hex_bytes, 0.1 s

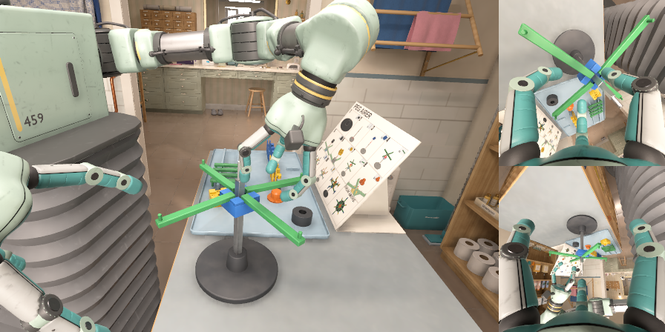R -158 204 209, 30 82 49, -53 -29 80, 142, tips 0 -82 147, 71 41 146, -71 41 146. L 42 221 421, -32 94 10, -91 -27 -33, 67, tips 0 42 146, 36 -21 146, -36 -21 146. Base. Camera 471, 2 43 90, 100 -5 0

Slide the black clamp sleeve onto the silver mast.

8008008008008008000008008008008008008008008008008187677D079E8395A385D800800800800800800800800800800800800
